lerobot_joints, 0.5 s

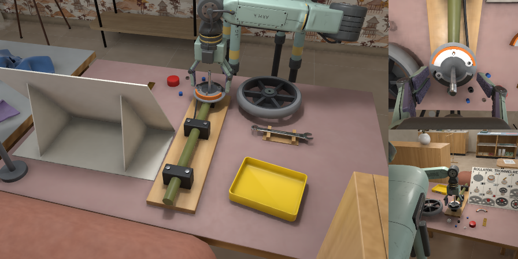R joints -16 103 77 114 73 97 98, 542 -293 880, 0 0 -100, -32 -95 0, 96. Torso joints 565. Base. Camera 1403 -389 1459, -75 4 -66, 7 100 -3
{"j1.pos": -16.1, "j2.pos": 103.0, "j3.pos": 76.5, "j4.pos": 113.5, "j5.pos": 72.6, "j6.pos": 96.8, "j7.pos": 98.4, "grip.pos": 80, "t1.pos": 564.8, "forward.pos": 0.0, "left.pos": 0.0, "turn_left.pos": 0.0}

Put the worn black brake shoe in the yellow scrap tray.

{"j1.pos": -16.1, "j2.pos": 102.9, "j3.pos": 76.7, "j4.pos": 113.7, "j5.pos": 72.8, "j6.pos": 96.7, "j7.pos": 98.3, "grip.pos": 47, "t1.pos": 564.8, "forward.pos": -0.1, "left.pos": 0.0, "turn_left.pos": 0.0}
